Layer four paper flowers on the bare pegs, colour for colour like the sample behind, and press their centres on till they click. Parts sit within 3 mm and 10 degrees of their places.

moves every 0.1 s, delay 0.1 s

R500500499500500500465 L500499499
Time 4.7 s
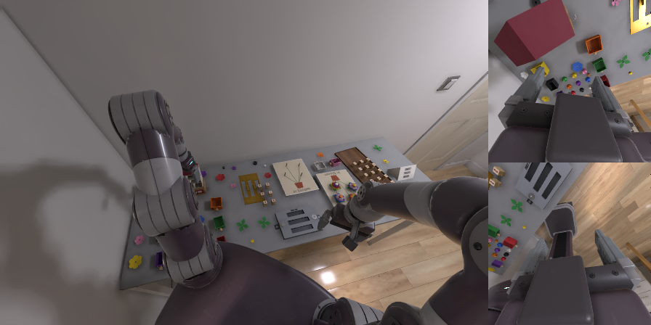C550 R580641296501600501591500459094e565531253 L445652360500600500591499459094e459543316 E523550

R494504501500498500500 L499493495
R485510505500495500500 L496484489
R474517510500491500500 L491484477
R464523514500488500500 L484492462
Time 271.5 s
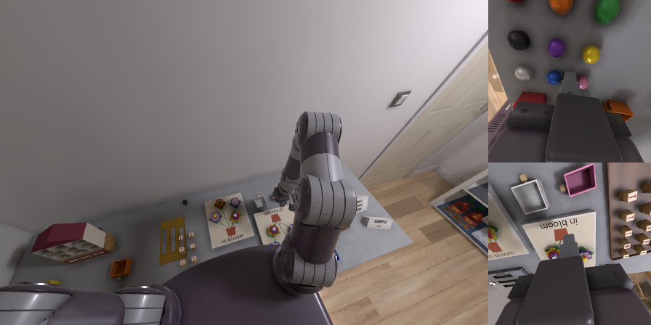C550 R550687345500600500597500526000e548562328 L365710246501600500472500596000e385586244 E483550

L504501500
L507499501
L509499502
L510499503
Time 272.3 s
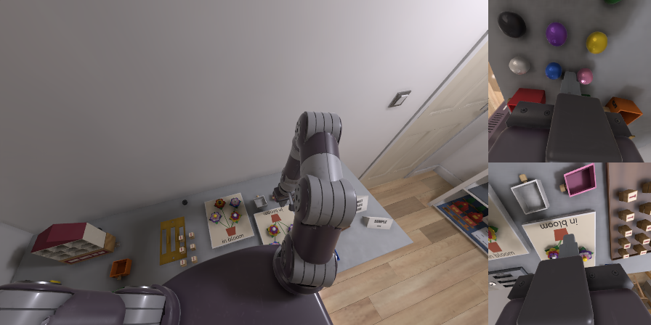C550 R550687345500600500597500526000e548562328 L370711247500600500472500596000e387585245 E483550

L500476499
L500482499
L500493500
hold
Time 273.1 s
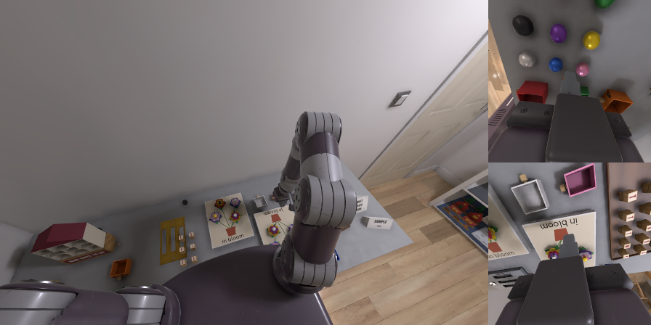C550 R550687345500600500597500526000e548562328 L370704247500600500472500596000e389579245 E483550

L510499502
L514499503
L516500503
L512503502
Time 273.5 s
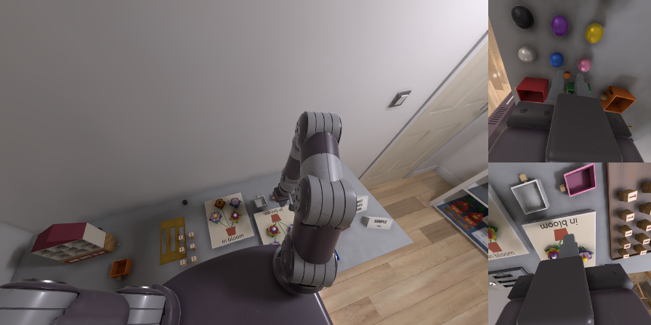C550 R550687345500600500597500526000e548562328 L374704248500600500472500596024e390578246 E483550

L507508500
L502511499
L500513499
L500512500
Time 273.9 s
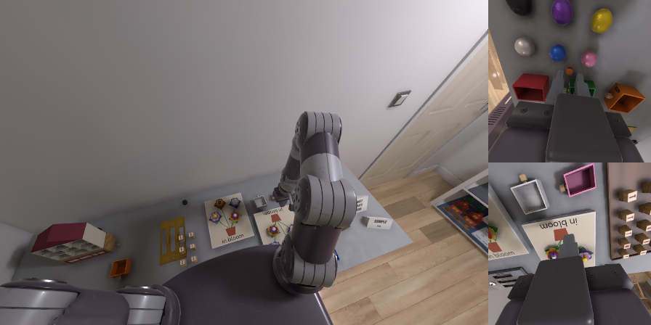C550 R550687345500600500597500526000e548562328 L376708248500600500472500596024e389582247 E483550

L500508500
L501504500
Re500500501 Le503503500
L501500499
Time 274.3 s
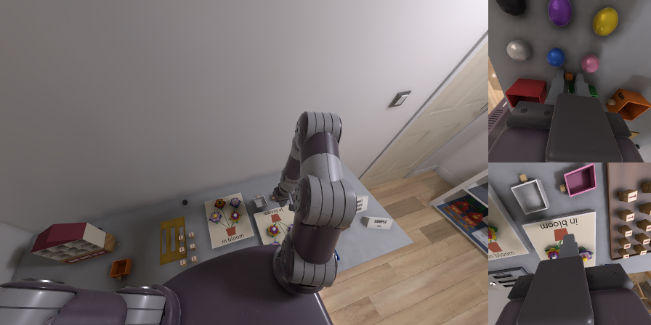C550 R550687345500600500597500526000e548562328 L376711248501600500472500596024e388585247 E483550

hold
hold
L500499500500500500476
hold
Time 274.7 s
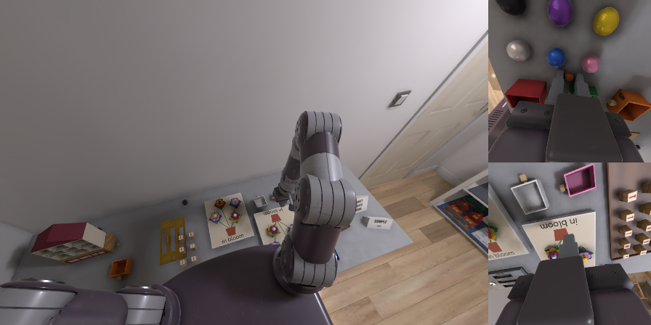C550 R550686345500600500597500526000e548562328 L376711248500600500472500596022e389585247 E483550

hold
L501499499
L501493499
L501481499
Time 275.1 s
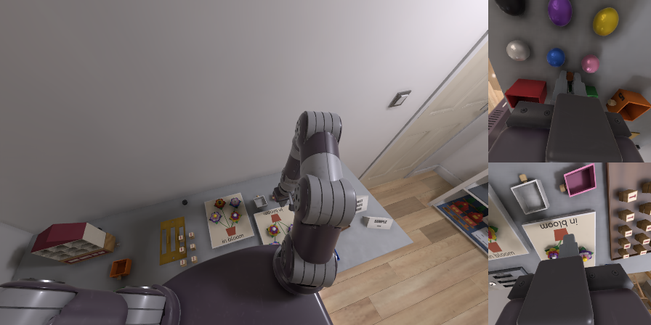C550 R550686345500600500597500526000e548562328 L376710248500600500472500596014e389584247 E483550

L501467500
L501455500500501500500
L506456509500504500500
L513468525500508500500
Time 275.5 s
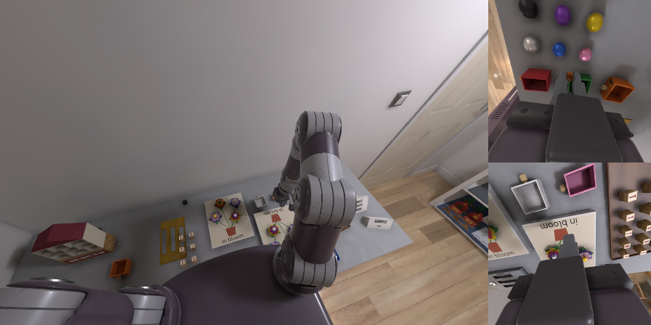C550 R550686345500600500597500526000e547562328 L377693250500600500475500597014e396569248 E483550

L518482538500512499500
L523493544500513499500
L526499546501513499500
L529500546501513500500
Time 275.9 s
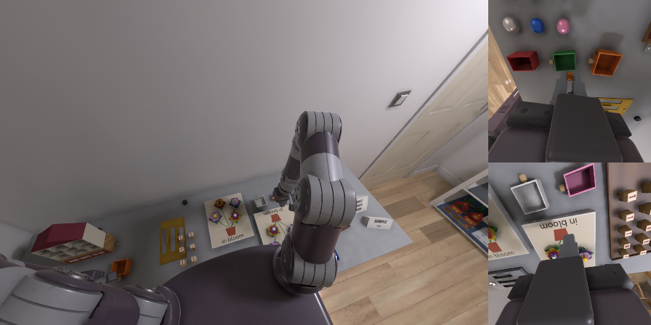C550 R550687345500600500597500526000e547562328 L386689267500600499493501600014e403564261 E483550

L531500545501513500500
L532500544501513499500
L533500543501513499500
L535500543501513499500
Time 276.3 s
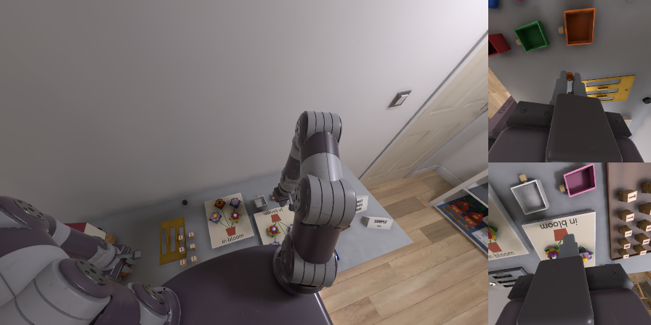C550 R550687345500600500597500526000e547562328 L399689286500600499512501599014e412563275 E483550

L536500541501513499500
L538500540501513499500
L539499538501513499500
L540499537501513500500
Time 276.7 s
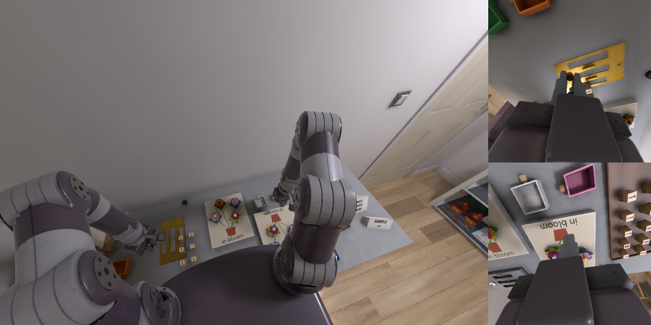C550 R550687345500600500597500526000e547562328 L415689303500600499531501595014e424564287 E483550

L541500536501513499500
L543500534501513499500
L543499533501513499500
L544500532500513499500
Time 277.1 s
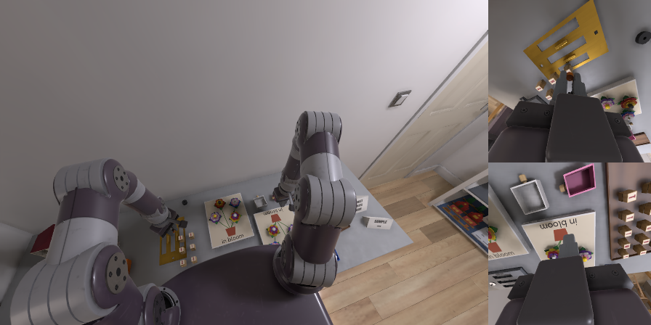C550 R550687345500600500597500526000e547562328 L433689318499600500549501587014e438565296 E483550

L545500531500513499500
L546500530501513499500
L546499529501513499500
L546500528500513499500
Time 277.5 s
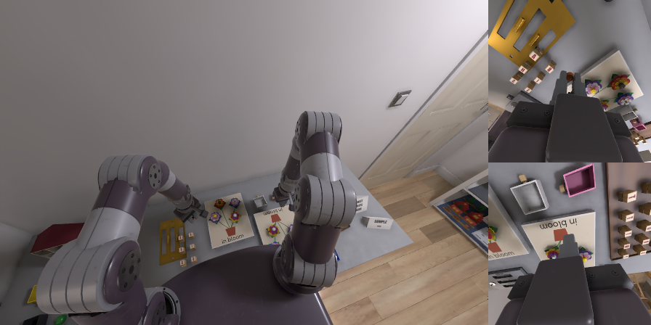C550 R550687345500600500597500526000e547562328 L453689330499600500564501577014e451568301 E483550

L546500528500513499500
L546500527500513499500
L546499527501513499500
L546499527501513499500
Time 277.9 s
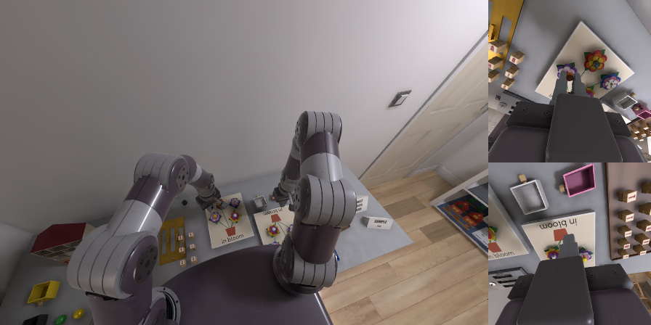C550 R550687345500600500597500526000e547562328 L472689342499600499578501563014e464573305 E483550

L545499525500513499500
L543500523500512499500
L536502519501510499500
L526505512501508499500
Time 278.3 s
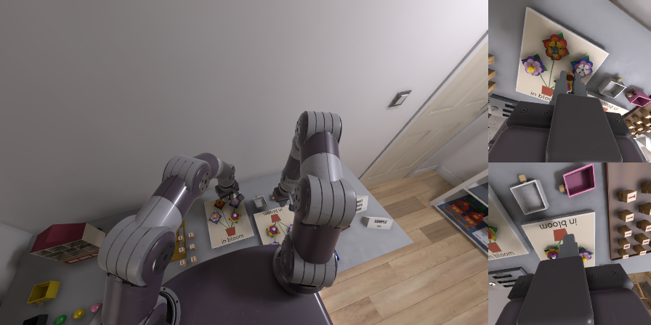C550 R550687344500600500597500526000e547562328 L490689352499600499588501548014e473580308 E483550

L515506505501505499500
L506503501
L501500500500501499500
hold
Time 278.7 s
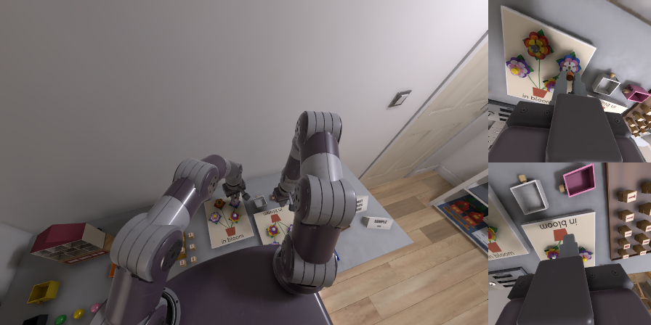C550 R550687344500600500597500526000e547562328 L495691354500600500590500544014e475583309 E483550

L499499499500500500500
hold
hold
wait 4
L499504498
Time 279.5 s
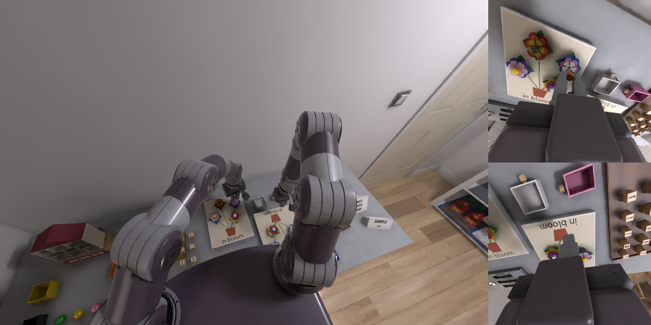C550 R550687344500600500597500526000e547562328 L494691354500600500590500544014e475583309 E483550

L499509498
L499511498
L499509499
L500506499
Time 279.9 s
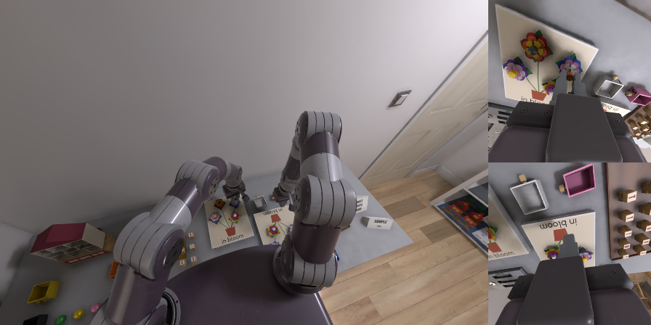C550 R550687344500600500597500526000e547562328 L494696354500600500590500544014e476586310 E483550

L500505499
hold
hold
hold
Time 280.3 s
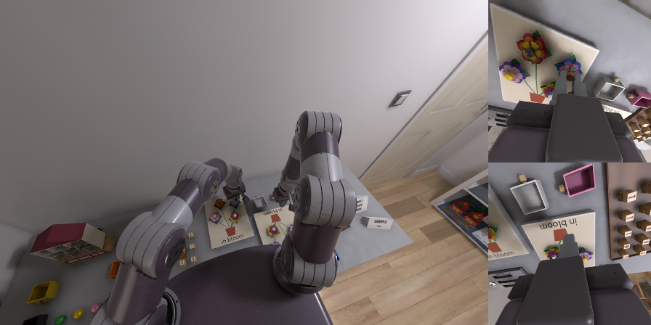C550 R550687344500600500597500526000e547562328 L494697354500600500590500544014e476588311 E483550

hold
hold
L499499498
L498499498
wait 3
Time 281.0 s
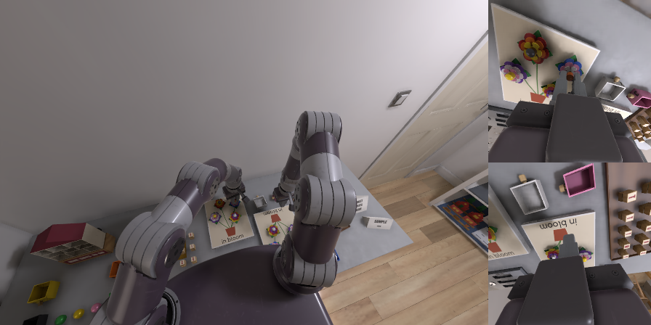C550 R550687344500600500597500526000e547562328 L494697353500600500590500544014e476587310 E483550

L499500499
L499501499
L500502499
L500503499
L499503499
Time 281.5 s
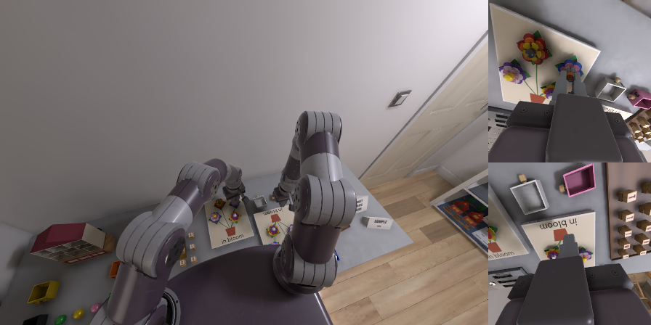C550 R550687344500600500597500526000e547562328 L494698353500600500590500544014e476588311 E483550

L499503499
hold
hold
hold
L499499499500500500510
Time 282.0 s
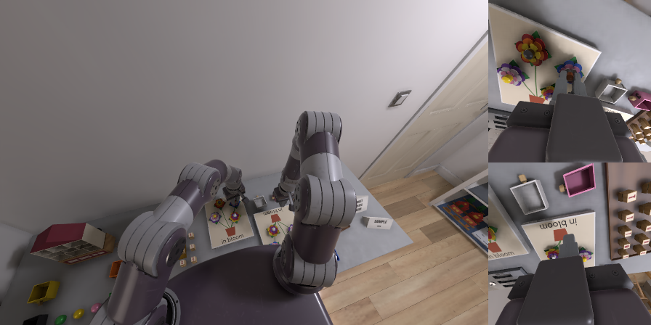C550 R550687344500600500597500526000e547562328 L494699353500600500590500544014e476589311 E483550

L499499499500500500508
hold
hold
L500498499
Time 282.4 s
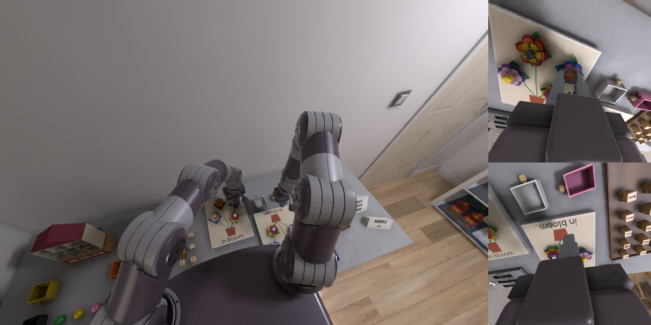C550 R550687344500600500597500526000e547562328 L494699354500600500590500544022e476589311 E483550

L500495499
L499493499
L498492500
L498494500
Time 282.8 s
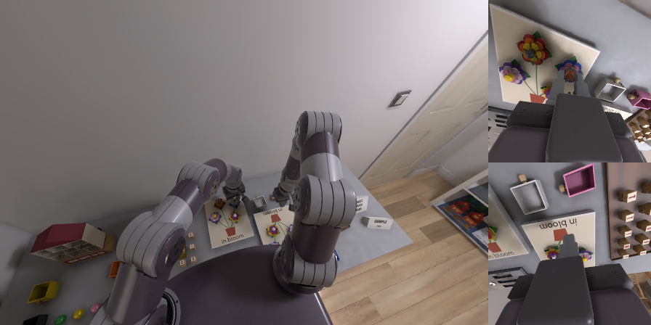C550 R550687344500600500597500526000e547562328 L494697354500600500590500544022e476588311 E483550

hold
hold
L500499499500500500478
hold
hold
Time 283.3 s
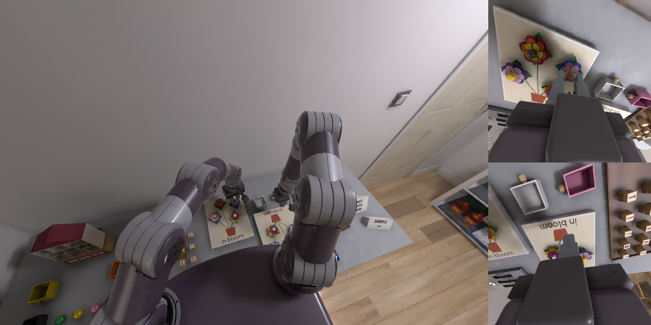C550 R550687344500600500597500526000e547562328 L494696354500600500590500544001e476587311 E483550

hold
hold
L499502499
L499504499
L499503499
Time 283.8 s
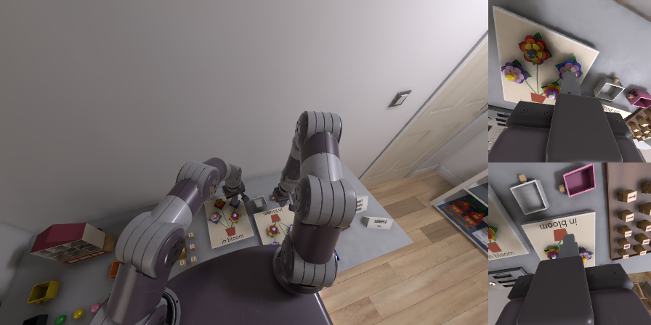C550 R550687344500600500597500526000e547562328 L494697354500600500590500544000e476588311 E483550

hold
hold
L500504498
L500507498
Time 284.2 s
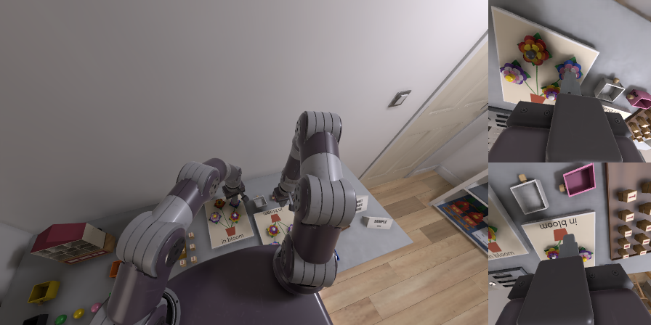C550 R550687345500600500597500526000e547562328 L494697354500600500590500544000e476588311 E483550

L499510498
L499512498
L499512498
L499511498
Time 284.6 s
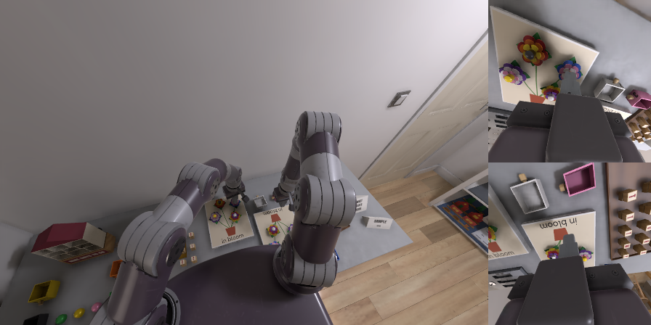C550 R550687345500600500597500526000e547562329 L494698355500600500590500544000e476589312 E483550

L499506498
L499501498
L499500498
hold
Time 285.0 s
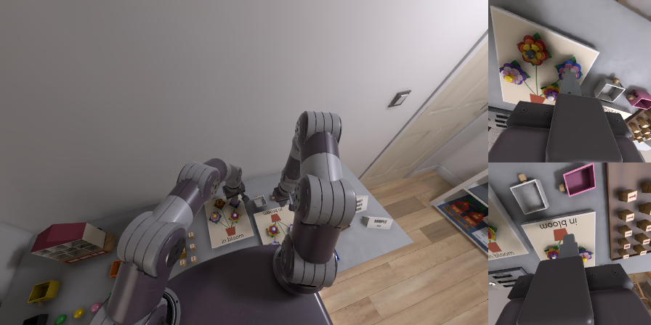C550 R550687345500600500597500526000e547562328 L494697354500600499590500544000e476588311 E483550

hold
hold
R499499499500500500540 L498488498500500500540
L494476496
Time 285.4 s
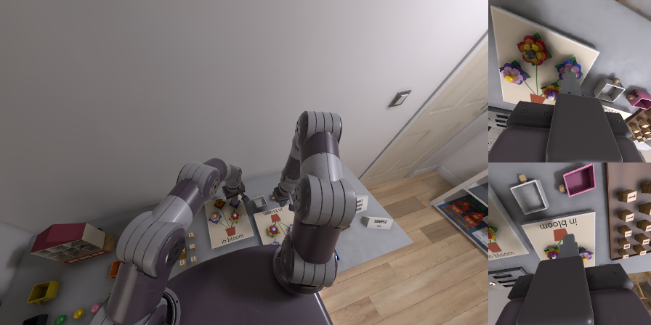C550 R550687345500600500597500526000e547562328 L494697354500600499590500544000e475587311 E483550

L481471489
L467474480
L459478475
L455482473
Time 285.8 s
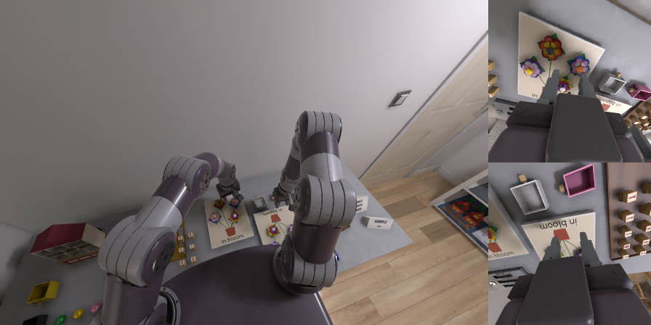C550 R550687344500600500597500526040e547562328 L484686349500600500590500544040e468573305 E483550

L454485473
L455485473
Re500500501 L457486474e475482481
R500499499 L461487476
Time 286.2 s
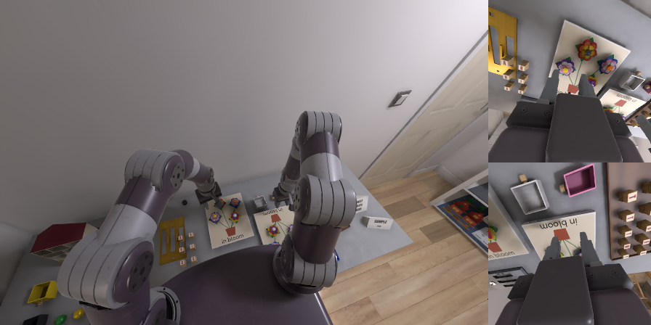C550 R550686345500600500597500526040e547562328 L465679338501600500590499544040e456563298 E483550

L468489481
L477492486
L487496492
hold
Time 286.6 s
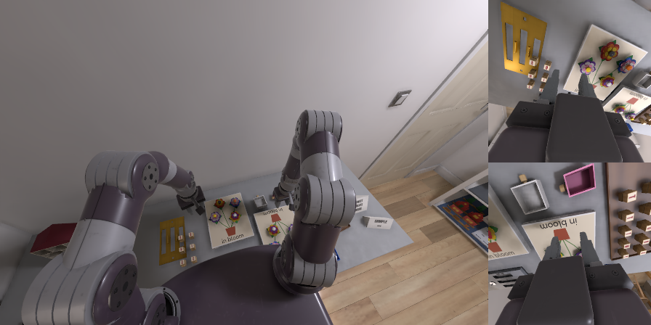C550 R550686345500600500597500526040e547561328 L453675331501600500590500544040e451558294 E483550

hold
hold
hold
hold
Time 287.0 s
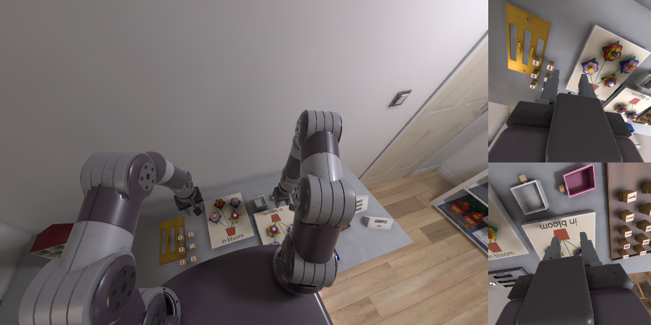C550 R550686345500600500597500526040e547561328 L452675331500600500590500544040e451558294 E483550

R498499498
hold
hold
hold
hold
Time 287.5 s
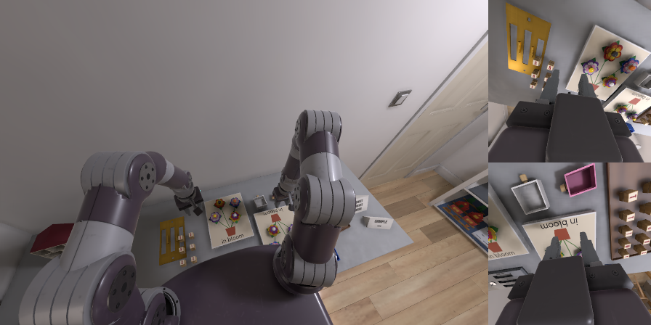C550 R549686345500600500597500526040e547561328 L452675331500600500590500544040e451558294 E483550

hold
hold
hold
hold
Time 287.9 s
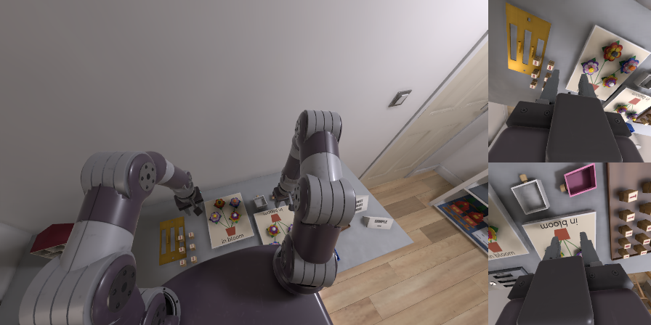C550 R549686345500600500597500526040e547561328 L452675331500600500590500544040e451558294 E483550

hold
hold
